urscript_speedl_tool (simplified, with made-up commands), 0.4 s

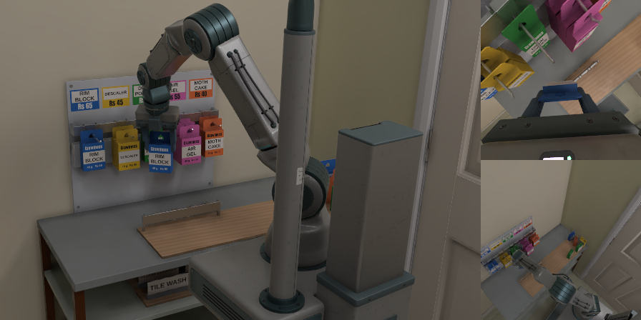R -204 572 1652, 3 97 26, 99 0 -12, 63. Base. Camera 818, 1 34 94, 100 -3 0

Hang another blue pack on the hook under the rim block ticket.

speedl(in_tool([-0.124, -0.229, -0.046, 0.28, -0.01, -1.01]), a=5)
rq_move(115)
set_base([0.000, 0.000, 0.000])
